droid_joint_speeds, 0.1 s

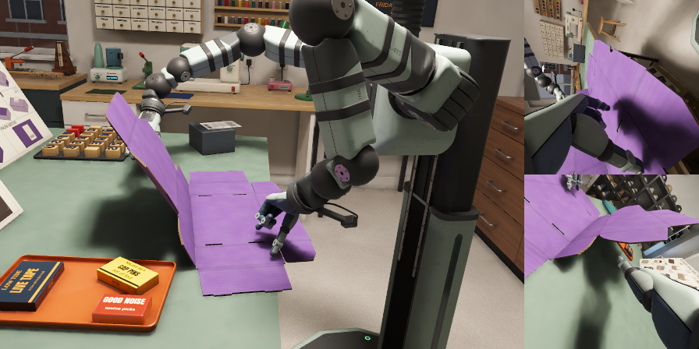R joints 104 34 48 65 13 -45 -104, 611 -179 59, 8 13 -99, 23 96 14, 23, tips 46 87 63, 22 118 85, 3 129 86, -15 121 82. L joints 122 13 -28 140 -67 17 -139, 367 188 19, 49 4 -87, -12 99 -2, 61, tips 13 11 103, 13 -89 104, 5 -37 63, -8 -34 56. Torso joints 712. Base. Camera 520 937 442, -17 -92 -36, -99 16 5

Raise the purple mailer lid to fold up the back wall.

[-0.21, -0.39, 0.14, -0.14, -0.14, 0.23, 0.16, 0.71, 0.000, 0.000, 0.000, 0.000, 0.000, 0.000, 0.000, 0.000, 0.000, 0.000, 0.000, 0.000, -0.11, 0.04, 0.06, -0.06, 0.00, 0.05, -0.03, 0.25, 0.000, 0.000, 0.000, 0.000, 0.000, 0.000, 0.000, 0.000, 0.000, 0.000, 0.000, 0.000, 0.001, 0.000, 0.000, 0.00]
